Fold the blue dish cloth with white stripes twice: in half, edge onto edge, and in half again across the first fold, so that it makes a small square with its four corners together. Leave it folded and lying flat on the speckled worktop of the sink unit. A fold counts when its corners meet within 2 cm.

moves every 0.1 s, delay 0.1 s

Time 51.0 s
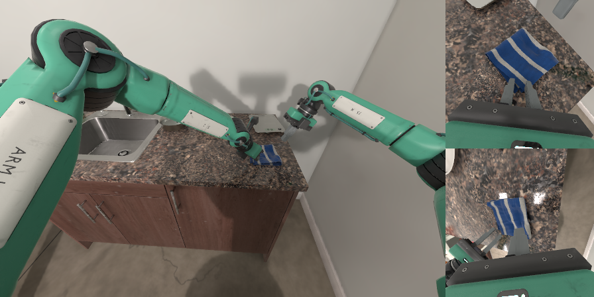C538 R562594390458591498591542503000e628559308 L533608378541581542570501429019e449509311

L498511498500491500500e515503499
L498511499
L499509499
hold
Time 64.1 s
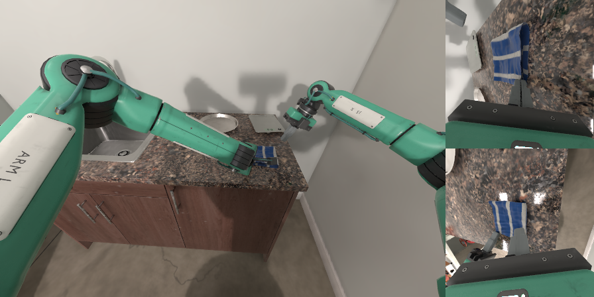C538 R561594390458591498591542503000e628559308 L529610376532567567471574439001e436521318

hold
hold
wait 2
L497500500
L495500501501500500510
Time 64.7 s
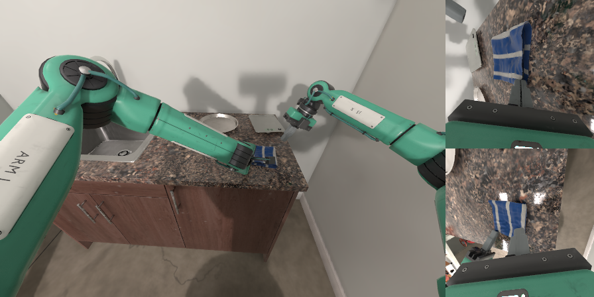C538 R561594390458591498591542503000e628559308 L528610376532567567471574439001e436521318

hold
L497498498500500500509
L497497495
L496496493
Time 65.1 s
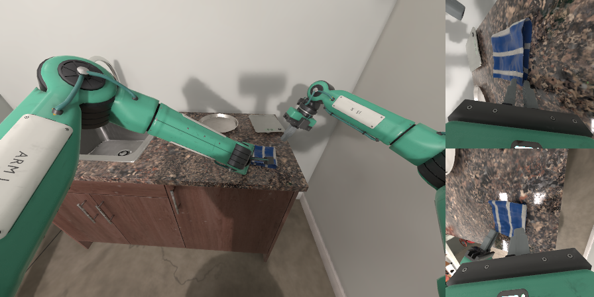C538 R561594390458591498591542503000e628559308 L527610376532567567471574440014e435521318

L495496490
L493496488500499499504e496496498
L494496489496495495500
L496496492491491492500
